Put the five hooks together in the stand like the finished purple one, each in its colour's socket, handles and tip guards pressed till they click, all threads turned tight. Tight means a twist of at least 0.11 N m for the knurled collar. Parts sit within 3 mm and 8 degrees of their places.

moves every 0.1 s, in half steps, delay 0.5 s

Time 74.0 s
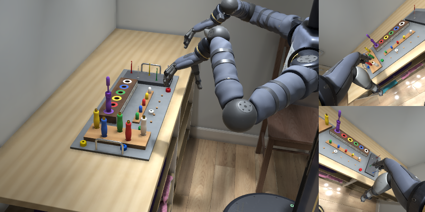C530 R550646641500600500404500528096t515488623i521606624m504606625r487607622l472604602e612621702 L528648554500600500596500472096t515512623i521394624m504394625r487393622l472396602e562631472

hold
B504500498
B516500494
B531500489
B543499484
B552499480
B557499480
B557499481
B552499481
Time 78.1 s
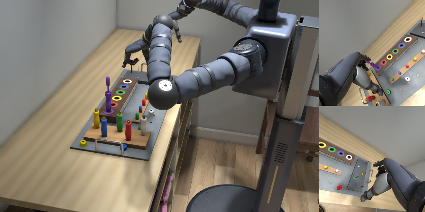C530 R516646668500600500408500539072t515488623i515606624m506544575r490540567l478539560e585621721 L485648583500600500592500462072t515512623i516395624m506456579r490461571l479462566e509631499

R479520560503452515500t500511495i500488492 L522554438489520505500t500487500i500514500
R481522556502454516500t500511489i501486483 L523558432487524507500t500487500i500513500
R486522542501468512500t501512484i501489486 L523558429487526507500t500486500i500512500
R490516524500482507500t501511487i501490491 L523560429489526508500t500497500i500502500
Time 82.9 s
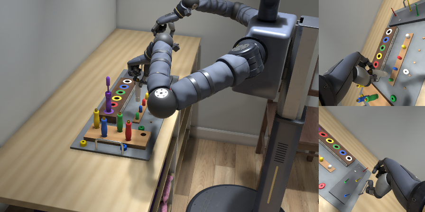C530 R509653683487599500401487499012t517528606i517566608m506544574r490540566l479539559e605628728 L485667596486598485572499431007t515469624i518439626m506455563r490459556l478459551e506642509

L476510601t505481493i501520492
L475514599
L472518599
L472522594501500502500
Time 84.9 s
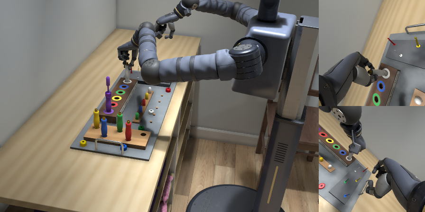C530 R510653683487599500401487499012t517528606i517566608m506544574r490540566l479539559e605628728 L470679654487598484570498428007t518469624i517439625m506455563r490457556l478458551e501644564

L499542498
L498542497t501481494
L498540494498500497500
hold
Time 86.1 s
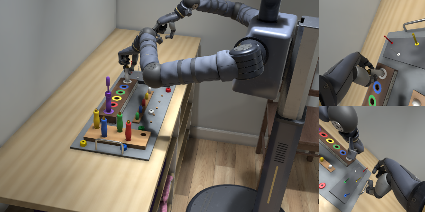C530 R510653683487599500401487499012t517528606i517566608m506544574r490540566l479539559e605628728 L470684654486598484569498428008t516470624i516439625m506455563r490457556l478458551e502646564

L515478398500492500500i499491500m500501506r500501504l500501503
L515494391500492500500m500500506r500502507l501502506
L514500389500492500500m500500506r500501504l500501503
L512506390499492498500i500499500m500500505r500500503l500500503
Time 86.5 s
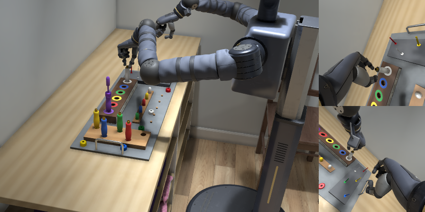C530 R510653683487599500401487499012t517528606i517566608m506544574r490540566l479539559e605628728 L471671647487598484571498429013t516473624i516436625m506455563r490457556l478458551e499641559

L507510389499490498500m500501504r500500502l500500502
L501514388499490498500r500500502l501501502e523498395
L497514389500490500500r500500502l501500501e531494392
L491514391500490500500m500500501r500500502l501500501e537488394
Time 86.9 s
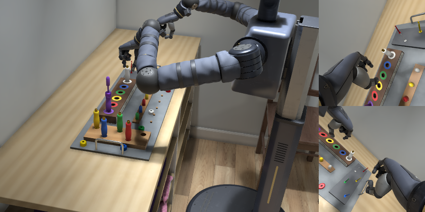C530 R509653683487599500401487499012t517528606i517566608m506544574r490540566l479539559e605628728 L474668624486598484575499434023t515480624i515427625m507456570r490459562l478461557e498643538

L486514392500490500500e545486399
L480512394500492500500r500501501
L476512394500492500500
L469512395500492500500
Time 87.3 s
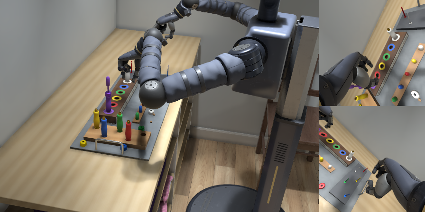C530 R509653683487599500401487499012t517528606i517566608m506544574r490540566l479539559e605628728 L475670600488598483579499439023t515480624i515426625m507457574r490459565l478461559e504643515

L464510398500492500500
L458508400500492500500
L454510405500492500500
L458510422
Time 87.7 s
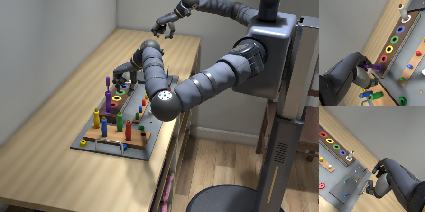C530 R510653683487599500401487499012t517528606i517566608m506544574r490540566l479539559e605628728 L471673576489598483583500445023t515480624i515426625m507457574r490460566l479461559e515639493

L466510443500498500500
L481508470500498500500
hold
hold
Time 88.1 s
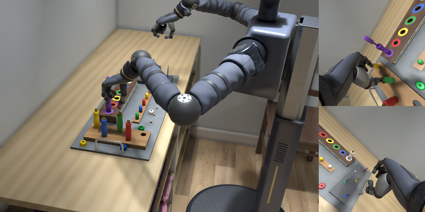C530 R510653683487599500401487499012t517528606i517566608m506544574r490540566l479539559e605628728 L462675554490598482586500450023t515480624i515426625m507457574r490460566l479461559e527632479

hold
hold
L500522500t500496500i500504500
L501542502t500495500i500505500
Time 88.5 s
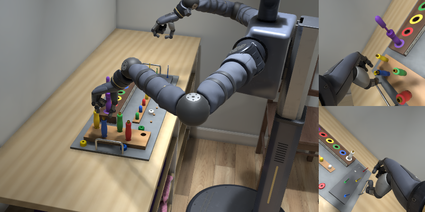C530 R510653683487599500401487499012t517528606i517566608m506544574r490540566l479539559e605628728 L457677546490598482587500451023t516480624i515426625m507457574r490460566l479461559e530630477

L501546502i500505500
L500536500t500496500i500505500
L500524500t500496500i500505500
L500512500t499496500i500505500
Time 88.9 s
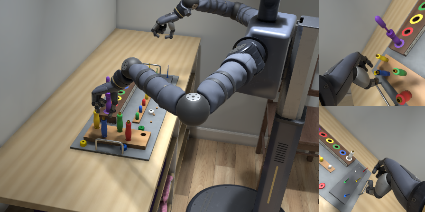C530 R510653683487599500401487499012t517528606i517566608m506544574r490540566l479539559e605628728 L457679546490598482587500451022t516479624i515427625m507457574r490460566l479461559e530631477

Lt499496500i500506500
Lt499496500i500506500
Lt500496500i500506500
Lt501496499i501505498
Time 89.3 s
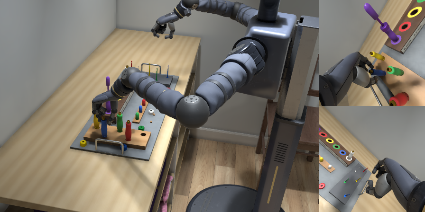C530 R510653683487599500401487499012t517528606i517566608m506544574r490540566l479539559e605628728 L457687546490598482587500451014t516474624i515433626m507457574r490460566l479461559e530633477

L502500499t501489497i502512496m500500498r500499498l500500498
L502496499t502481494i503518493m500500497r500500497
L500472500t502480493i503519493m500500497r500500497l501500497
L502444506t502479493i503520493m500500497r500500497
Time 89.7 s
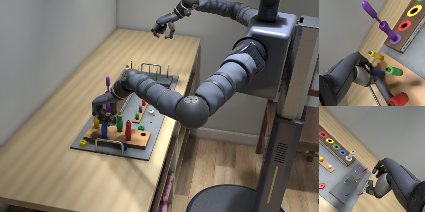C530 R510653683487599500401487499012t517528606i517566608m506544574r490540566l479539559e605628728 L457687546490598482587500451008t515471625i515438626m507457574r490460566l479461559e530633477

L512428523m500500497r500500497l501499498
L520426545i504520492m500500497r500500497l501500498
L525434566m500500497r500500497l500500498e458502535
L530444579e448506547
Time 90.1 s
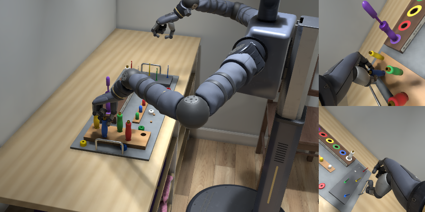C530 R509653683487599500401487499012t517528606i517566608m506544574r490540566l479539559e605628728 L457685546490598482587500451007t515470624i515440625m507457572r490460564l479461557e530632477

L532450585m500500497r500499497l500500498e443516558
L530456589e440518568
L528464593t504480493m500500497r500499498l500499498
L526470597
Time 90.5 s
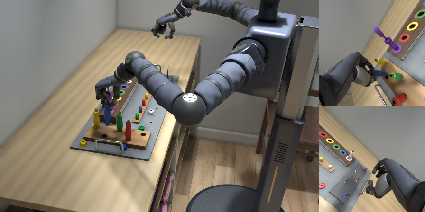C530 R510653683487599500401487499012t517528606i517566608m506544574r490540566l479539559e605628728 L461670555490598482587500451006t515470624i517440626m507456568r490460560l479460554e525632481

L522478600
L516486602t505480493m500499499r500499499l500499499
L512494602
L507502603
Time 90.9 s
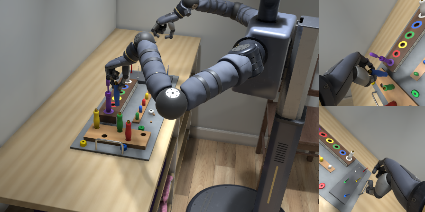C530 R510653683487599500401487499012t517528606i517566608m506544574r490540566l479539559e605628728 L468660575490598482587500451006t514469624i518440626m507456565r490459557l479460552e512635496

L502512602m500499499r499498499l500499500e477502598
L496520601e484502595
L491528597e491506587
L489536594
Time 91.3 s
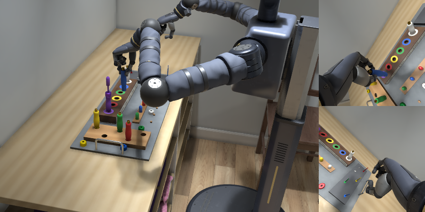C530 R510653683487599500401487499012t517528606i517566608m506544574r490540566l479539559e605628728 L471657597490598482587500451007t515469624i518440626m507456563r490458556l478459551e501637518

L488544593
L487548585t505480493
L489548564
L494544539
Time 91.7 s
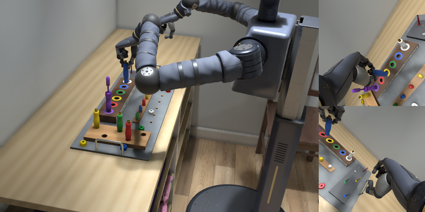C530 R510653683487599500401487499012t517528606i517566608m506544574r490540566l479539559e605628728 L471661619490598482587499451007t515469624i518440626m507455562r490457556l478458551e497638539

L497528517501500502500
hold
hold
hold
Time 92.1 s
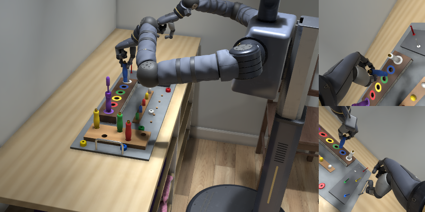C530 R510653683487599500401487499012t517528606i517566608m506544574r490540566l479539559e605628728 L468671638490598481587499451007t516469624i518440626m507455562r489457556l478458551e499641555

L498504497500496503500
L497508495498494504500
L499510498
L500510500
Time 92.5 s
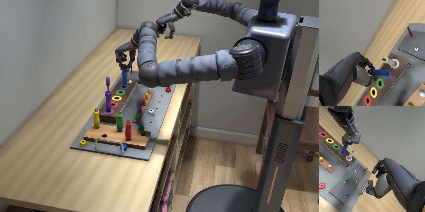C530 R510653683487599500401487499012t517528606i517566608m506544574r490540566l479539559e605628728 L468674640490598482587500451007t517469624i518440626m507455562r489457556l478458551e499643557

L500512500
L500514500
L499518498
L502520499
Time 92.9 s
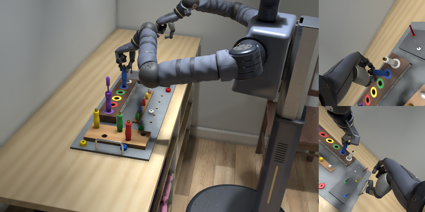C530 R510653683487599500401487499012t517528606i517566608m506544574r490540566l479539559e605628728 L467676639489597481588501453007t517469624i518440626m507455562r489457556l478458551e500643557

L502522499t504480493
L502528499e502506499
L499532498
L499532498
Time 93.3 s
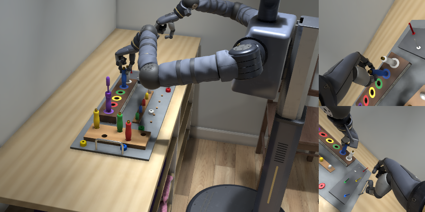C530 R510653683487599500401487499012t517528606i517566608m506544574r490540566l479539559e605628728 L467679639488597481588501453007t517469624i518440626m507455562r489457556l478458551e500645557

L499540496
L499546496t501481494
L498540497
hold
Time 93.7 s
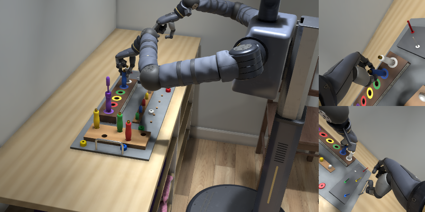C530 R510653683487599500401487499012t517528606i517566608m506544574r490540566l479539559e605628728 L468681640488597481588502453007t516469624i518440625m507455562r489457556l478458551e500646557

hold
L498518497t501490498i501511497
R493506500 L498502497t501500500i500501500
R478522496 L498474497t500502500i500499500
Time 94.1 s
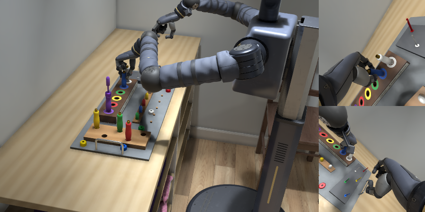C530 R510653683487599500401487499012t517528606i517566608m506544574r490540566l479539559e605628728 L468684640487598482588503453007t516469624i517439625m507455562r489457556l478458551e501647557

R464540491 L500444493t500502500i500498500
R453554487 L506432471t499503500i500497500
R444564484 L515444442t500507500i500491500m500501503r500501502l500501501e487476451
R438568483 L515466415t499507500i499490500m500501506r501504504l501502505e490486424
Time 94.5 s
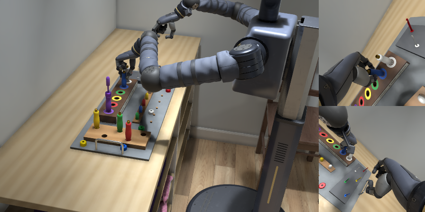C530 R510654683487599500401487499012t517528606i517566608m506544574r490540566l479539559e605628727 L468684640488597481588502453009t516470624i517439626m507455562r489457556l478458551e501647557

R437566484 L514486399r500501505l500501503
R437566484 L513500392t499503500i498496499m500500506r500501503l501501505
R440562484 L512506393500502497500i499499500m500500506r500499504l500500503
R453552489 L507508394t500501500l500500502
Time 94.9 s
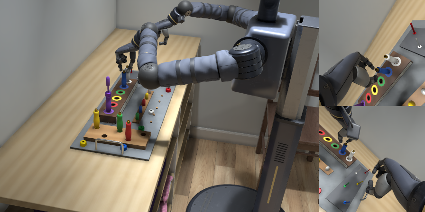C530 R500665681488599500401488499012t517528606i517566608m506544574r490540566l479539559e597633725 L469672633488597481588502453015t516474624i517434626m507455563r490457556l478458551e498642551

R468540493 L505508393r500499503l500500502
R483520497 L502508393499500498500m499501501r500500502e535486391
L500510394499502498500
L499510395m500500501r500501501
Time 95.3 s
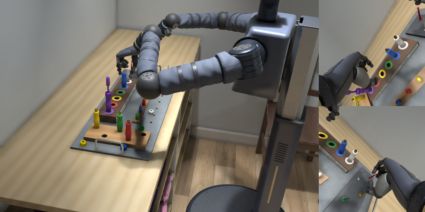C530 R486679677488599500401488499012t517528606i517566608m506544574r490540566l479539559e586640719 L472670611488598482588502453023t515480624i515426625m507456571r490459561l478460557e499643529

R502500499 L497510394500500497500r500501501l501501501
L496510395
L495512397r500501501
L497514416500502500500
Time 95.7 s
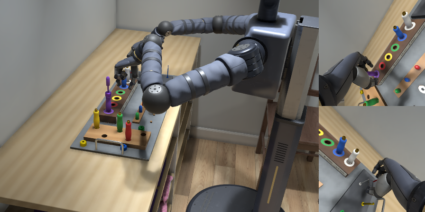C530 R481685676488599500401488499012t517528606i517566608m506544574r490540566l479539559e582643716 L472672587489598481588501452023t515480624i516426626m506457574r490459565l478460558e507641505

L498514440
L499508468
hold
L498500501
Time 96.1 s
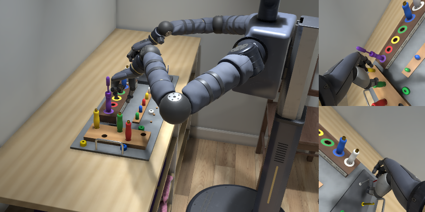C530 R481685676487599500401487499012t517528606i517566608m506544574r490540566l479539559e582643716 L471675564490598482588500452023t515480624i516426626m506456574r490460566l479461559e522635484

hold
L500504500t500497501i499505500
L500522500t500496501i499506500
L501542502t500495500i500506500
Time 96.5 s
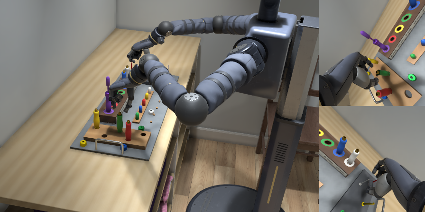C530 R481685676487599500401487499012t517528606i517566608m506544574r490540566l479539559e582643716 L471677555490598482587500451023t515480624i516426626m506456574r490460566l479461560e529631477

L501546502t500494500i500507500
L500536500t500494500i500507500
L500522500t500495500i500507500
L500512500t500495500i501507500
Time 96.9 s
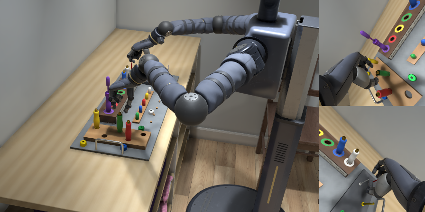C530 R481685676487599500401487499012t517528606i517566608m506544574r490540566l479539559e582643716 L471679556490598482587500451020t515478625i515430626m506456574r490460566l479461560e529631477

Lt500498499i501503499
Lt501491497i502510496m500500498r500500499l500500499
Lt502484495i503517494m500500497r500500497l500500497
L502502499t502479493i503520492m500500497l501500497
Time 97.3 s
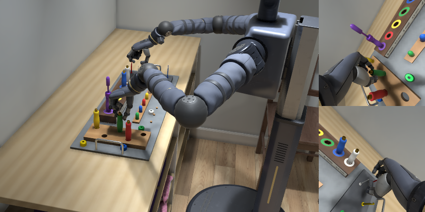C530 R481685676487599500401487499012t517528606i517566608m506544574r490540566l479539559e582643716 L471686556490598482587500451009t515471625i515438626m507456574r490460566l479461560e529633478

Lm500500497r500500497
L500496500m500500497r500500497l501499498
L500472500m500500497l501500498
L501444504m500500497r500500497l500500498
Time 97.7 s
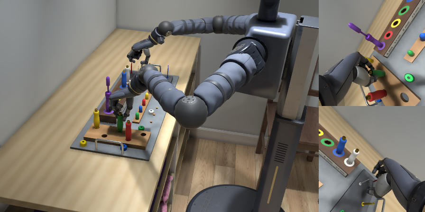C530 R481685676487599500401487499012t517528606i517566608m506544574r490540566l479539559e582643716 L471687556490598482587500451007t515470624i516440625m507456573r490460565l479461558e529634478

L509430526m500500497r500500497l500500498
L517430552e458502535
L521446581m500500497r500499498l500499498
L521466598
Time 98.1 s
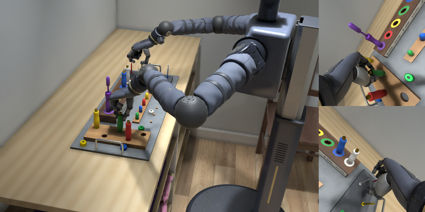C530 R481685676487599500401487499012t517528606i517566608m506544574r490540566l479539559e582643716 L471685556490598482587500451007t515470624i516440625m507456569r490460561l479460555e529633478

L518482608
L514488608t503480494m500499498r499499499l500499499
L508494610
L500500610
